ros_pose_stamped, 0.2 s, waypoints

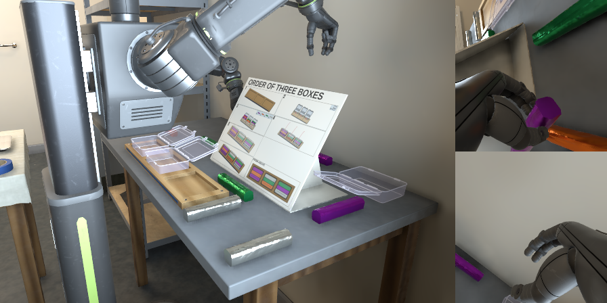R 556 -98 353, 0 0 -100, 100 0 0, 40, tips 12 13 105, 20 65 105, 5 65 105, -8 34 56, -18 33 50. L 538 235 98, 52 -20 -83, 69 67 27, 23, tips 13 -21 104, 20 -57 106, 5 -57 105, -8 -36 47, -19 -35 43. Base. Camera -170 -820 391, 48 82 -32, 86 -51 -1
right_pose: {position: {x: 0.5555, y: -0.0982, z: 0.3525}, orientation: {x: -0.708, y: -0.706, z: 0.001, w: 0.001}}
right_gripper: {position: 0.0395}
right_thumb: {thumb_x: 0.0121, thumb_y: 0.0130, thumb_z: 0.1048}
right_index: {index_x: 0.0199, index_y: 0.0651, index_z: 0.1053}
right_middle: {middle_x: 0.0051, middle_y: 0.0651, middle_z: 0.1051}
right_ring: {ring_x: -0.0084, ring_y: 0.0341, ring_z: 0.0555}
right_little: {little_x: -0.0178, little_y: 0.0328, little_z: 0.0500}
left_pose: {position: {x: 0.5376, y: 0.2353, z: 0.0984}, orientation: {x: 0.406, y: 0.867, z: 0.022, w: 0.288}}
left_gripper: {position: 0.0234}
left_thumb: {thumb_x: 0.0132, thumb_y: -0.0207, thumb_z: 0.1044}
left_index: {index_x: 0.0198, index_y: -0.0566, index_z: 0.1058}
left_middle: {middle_x: 0.0054, middle_y: -0.0568, middle_z: 0.1049}
left_ring: {ring_x: -0.0082, ring_y: -0.0357, ring_z: 0.0470}
left_little: {little_x: -0.0186, little_y: -0.0353, little_z: 0.0427}
base: {forward: 0.0000, left: 0.0000, turn_left: 0.000}

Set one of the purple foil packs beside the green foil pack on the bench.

right_pose: {position: {x: 0.5551, y: -0.0978, z: 0.3528}, orientation: {x: -0.708, y: -0.706, z: 0.000, w: 0.001}}
right_gripper: {position: 0.0392}
right_thumb: {thumb_x: 0.0122, thumb_y: 0.0122, thumb_z: 0.1048}
right_index: {index_x: 0.0198, index_y: 0.0646, index_z: 0.1052}
right_middle: {middle_x: 0.0050, middle_y: 0.0644, middle_z: 0.1051}
right_ring: {ring_x: -0.0084, ring_y: 0.0342, ring_z: 0.0555}
right_little: {little_x: -0.0176, little_y: 0.0328, little_z: 0.0500}
left_pose: {position: {x: 0.5374, y: 0.2356, z: 0.0986}, orientation: {x: 0.406, y: 0.867, z: 0.022, w: 0.288}}
left_gripper: {position: 0.0089}
left_thumb: {thumb_x: 0.0136, thumb_y: -0.0349, thumb_z: 0.1004}
left_index: {index_x: 0.0186, index_y: -0.0460, index_z: 0.1028}
left_middle: {middle_x: 0.0056, middle_y: -0.0499, middle_z: 0.1021}
left_ring: {ring_x: -0.0083, ring_y: -0.0353, ring_z: 0.0469}
left_little: {little_x: -0.0183, little_y: -0.0353, little_z: 0.0426}
base: {forward: 0.0080, left: -0.0171, turn_left: 0.100}
